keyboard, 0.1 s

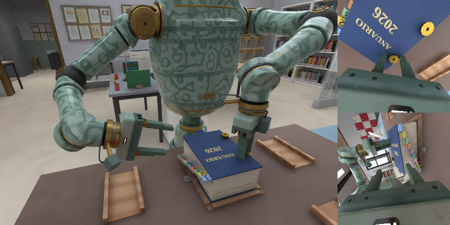R -17 249 387, 91 31 28, -30 95 -9, 65. L 208 298 399, 0 100 -1, 69 1 73, 38. Base. Camera 403, -1 40 92, 100 3 0

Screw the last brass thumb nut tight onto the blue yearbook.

L> d1 w1 q8 x23
